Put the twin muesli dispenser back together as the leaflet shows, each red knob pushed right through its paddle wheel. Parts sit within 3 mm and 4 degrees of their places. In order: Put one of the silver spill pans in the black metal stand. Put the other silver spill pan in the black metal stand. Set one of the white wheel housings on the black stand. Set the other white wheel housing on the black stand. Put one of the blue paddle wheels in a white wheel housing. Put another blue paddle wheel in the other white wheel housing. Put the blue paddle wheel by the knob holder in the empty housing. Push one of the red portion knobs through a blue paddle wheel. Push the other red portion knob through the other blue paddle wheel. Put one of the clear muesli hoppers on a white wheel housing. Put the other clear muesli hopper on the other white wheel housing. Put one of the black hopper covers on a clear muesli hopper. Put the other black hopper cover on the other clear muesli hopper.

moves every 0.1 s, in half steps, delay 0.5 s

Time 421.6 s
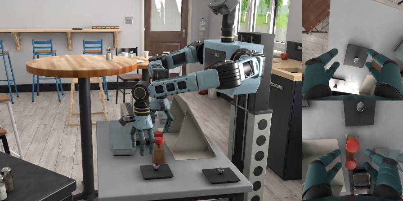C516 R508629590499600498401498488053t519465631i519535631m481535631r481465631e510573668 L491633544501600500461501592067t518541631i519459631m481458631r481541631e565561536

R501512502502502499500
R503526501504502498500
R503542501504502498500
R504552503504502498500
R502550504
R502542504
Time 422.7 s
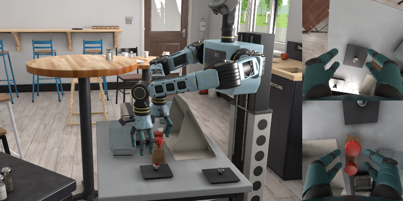C516 R508637590500600501401500489053t519465631i519535631m481535631r481465631e512576666 L491633545501600500461501592067t518541631i519459631m481458631r481541631e565561536

Rt500510500i500487501m500516500r500485500
Ri500491502m500513500r500488501
Ri500491502m500519498r500483499
Ri500490501m500515498r500486499
Rt500504499i500489501m500513498r500487498
Rt500505499i500488500m500510499r500490499
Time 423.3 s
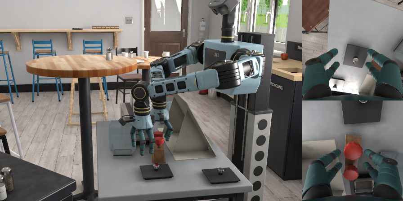C516 R508640590500600501401500490053t519465631i519535631m481535631r481465631e512578666 L491633545501600500461501592067t518541631i519459631m481458631r481541631e565561536

Rt500507499i500487499m500508499r500491499
Rt500508498m500508499r500492499
Rt500510498m500507498r500492498
Rt500511497m500507498r500492498
hold
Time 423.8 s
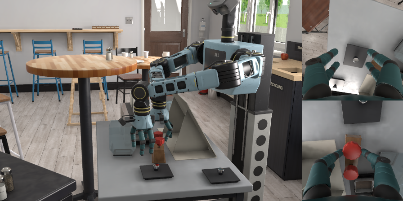C516 R508640590500600501401500490036t519473631i519525634m481559630r481442630e512578666 L491633545501600500461501592067t518541631i519459631m481458631r481541631e565561536

hold
R501476502
R502446504e491470500
R502406504
R499378507500496500500
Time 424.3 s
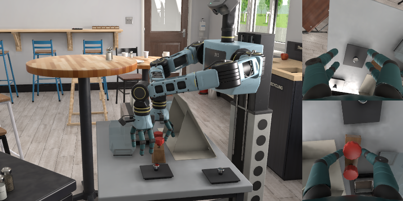C516 R508640590500600501401500490035t519474631i519525635m481569628r481431628e512578666 L491633545501600500461501592067t518541631i519459631m481458631r481541631e565561536

R494362522500484500500
R484358541500468500500
R473362563499448498500
R463370582502432499500e463442566
R457380597502420499500e465442574
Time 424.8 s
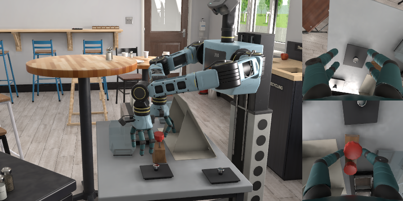C516 R508631590500600500401500489035t519475631i519527636m481572627r481428628e510572667 L491633545501600500461501592067t518541631i519459631m481458631r481541631e565561536

R454390603502412499500e469436588
R453400608502406499500e475428596
R450410612502404499500e482432599
R449422615502402499500e490436602
R448432618502400499500e495450599
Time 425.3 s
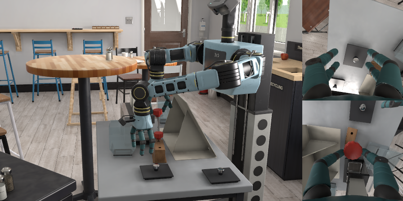C516 R503605600500600499408499461035t519476631i519527636m481572627r481428628e504561678 L491633545501600500461501592067t518541631i519459631m481458631r481541631e565561536

R448448618502398499500e500468598
R450468617502400499500e505476600
R459490603501412502500e506488586
R469510585501430502500e507502574
R490532560503452501500
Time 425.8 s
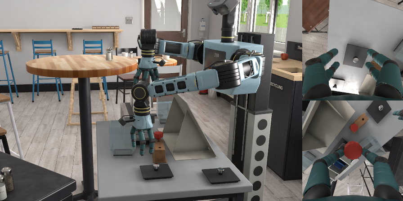C516 R495588618500600499444499417035t519476630i519527636m481572627r481428628e500551693 L491633545501600500461501592067t518541631i519459631m481458631r481541631e565561536

R511546537502472499500
R538544523503488496500
R557534516502496492500
R571526513502498487500
R574524514501500486500
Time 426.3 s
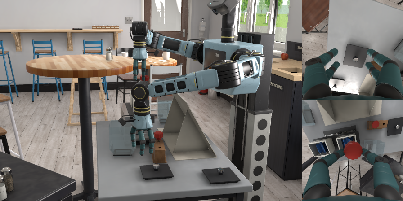C516 R486582639500600499503499400035t519476630i519527636m481572627r481428628e501546713 L491633545501600500461501592067t518541631i519459631m481458631r481541631e565561536

R571532513503500485500
R569540512504500482500
R560550510504500482500e499522507
R553558509502500483500
R543566508501500486500
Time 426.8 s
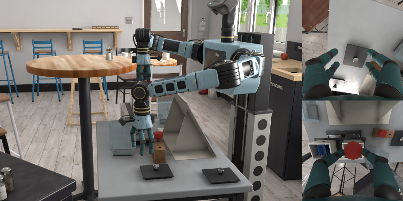C516 R492590644503600500515499401035t519476630i519527636m481572627r481428628e501550719 L491633545501600500461501592067t518541631i519459631m481458631r481541631e565561536

R536570507502500487500
R529566507
R528558505
R533534507498500505500
R539512508496500514500
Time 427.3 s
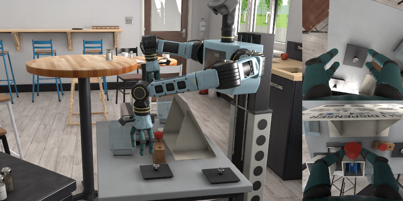C516 R506600647514599502515500401034t519476630i519526636m481572627r481428628e501555722 L491633545501600500461501592067t518541631i519459631m481458631r481541631e565561536

R532500508
R521496505498500508500
hold
hold
hold
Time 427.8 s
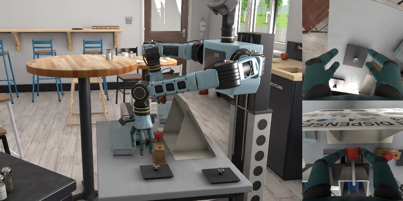C516 R511611647518598503515500401032t519477630i519525636m481572627r481428628e501560722 L491633545501600500461501592067t518541631i519459631m481458631r481541631e565561536

hold
hold
hold
hold
R502500499
